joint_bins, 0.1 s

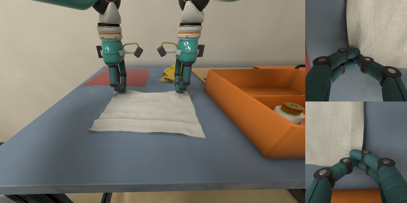R joints 91 37 -82 72 92 -79 52, 545 -97 33, 0 -1 -100, 100 1 0, 0, tips 0 -4 145, 12 -2 144, -12 6 147. L joints 86 38 -74 74 -94 84 -126, 541 111 32, 0 1 -100, -100 -2 0, 0, tips 0 4 143, 12 -2 143, -12 -8 146. Torso joints 482. Base. Head 0 32. Camera 198 0 198, 85 0 -53, 0 -100 0

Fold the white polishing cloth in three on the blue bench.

128 127 128 126 128 128 127 0 128 128 128 128 128 128 128 128 128 128 127 128 126 128 128 127 0 128 128 128 128 128 128 128 128 128 128 128 128 128 128 128
